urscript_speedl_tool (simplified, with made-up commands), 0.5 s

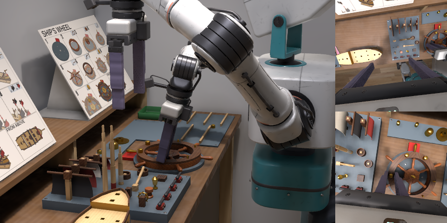R -16 542 1453, -23 97 6, 27 0 96, 24. L -84 295 1162, 0 100 0, 26 0 97, 128. Base. Camera 584, 0 27 96, 100 1 0

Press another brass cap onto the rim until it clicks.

right: speedl(in_tool([0.064, 0.019, -0.038, 0.00, 0.00, 0.00]), a=5)
right: rq_move(207)
left: speedl(in_tool([0.000, 0.000, 0.000, 0.00, 0.00, 0.00]), a=5)
left: rq_move(0)
set_base([0.000, 0.000, 0.000])
